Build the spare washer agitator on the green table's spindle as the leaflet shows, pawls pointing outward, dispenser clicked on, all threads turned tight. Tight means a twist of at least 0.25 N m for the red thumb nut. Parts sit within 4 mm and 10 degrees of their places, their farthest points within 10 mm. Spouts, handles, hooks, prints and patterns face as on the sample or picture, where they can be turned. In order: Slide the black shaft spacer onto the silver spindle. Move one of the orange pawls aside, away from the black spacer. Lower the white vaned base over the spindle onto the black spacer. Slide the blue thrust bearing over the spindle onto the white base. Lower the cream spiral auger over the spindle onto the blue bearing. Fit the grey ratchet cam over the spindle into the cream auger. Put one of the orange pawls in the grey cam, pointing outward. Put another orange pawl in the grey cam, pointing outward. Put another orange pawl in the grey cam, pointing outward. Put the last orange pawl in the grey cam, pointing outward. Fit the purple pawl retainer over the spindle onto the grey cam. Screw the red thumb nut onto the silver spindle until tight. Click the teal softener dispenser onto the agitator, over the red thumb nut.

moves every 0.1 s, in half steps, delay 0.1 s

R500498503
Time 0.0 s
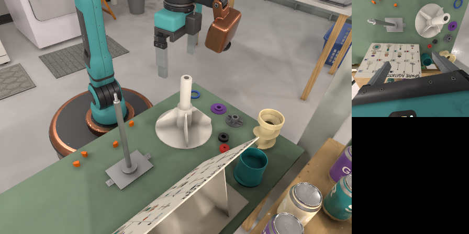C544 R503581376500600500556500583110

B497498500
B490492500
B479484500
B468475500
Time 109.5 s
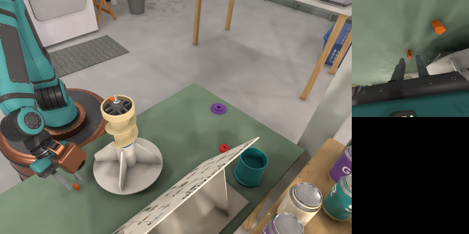C544 R425676353546584472552500585029

hold
hold
hold
R501498501500500500497
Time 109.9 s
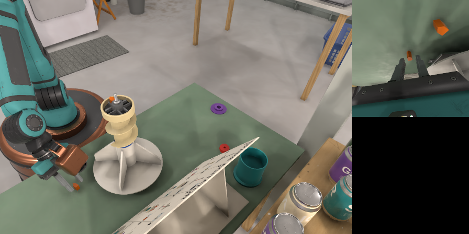C544 R426677353546584472552500585029

R501498501500500500496
R501498501500498500497
hold
R499496501500500500497
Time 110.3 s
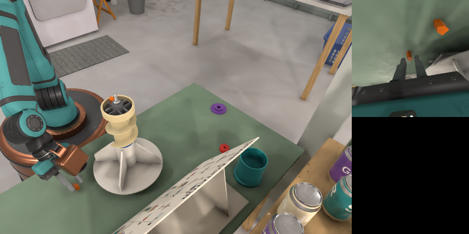C544 R426677353546584472552500586023

hold
R499496501500500500497
hold
R500498503499500499497
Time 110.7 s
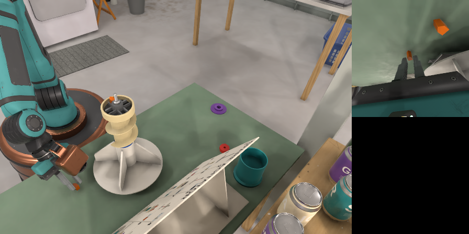C544 R426677353546584472552499586017

hold
R500498503500500500497
R500498503499500501500
R499498501499500501497
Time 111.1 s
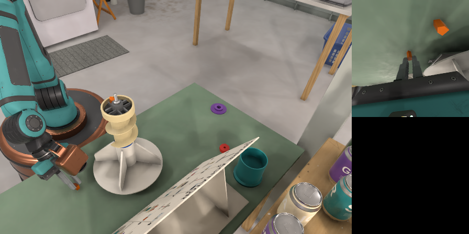C544 R426677353547584472552499586011

hold
R499498501500500500500
hold
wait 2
R500478503
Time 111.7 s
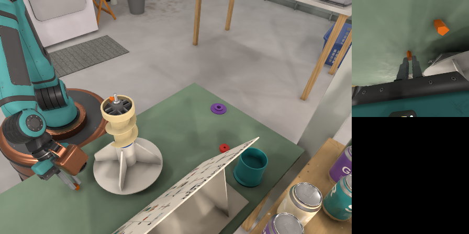C544 R426677353546584472552500586010

R500454503500498500500
R504414504500492500500
R506382506500482500500
R511360508500470500500
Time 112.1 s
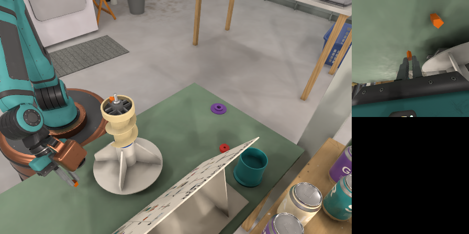C544 R426670353547584473550500586010

R513348510500460500500
R517344511500454500500
R519344512500450500500
R521348515499448499500
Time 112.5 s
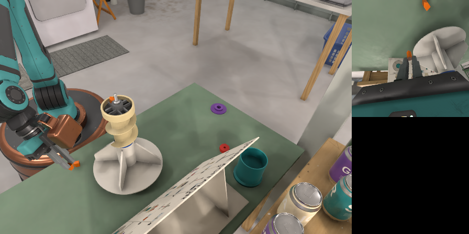C544 R428648354551584483532500595010

R524354518499448499500
R530364518501448499500
R534374519501448499500
R541386521501446499500
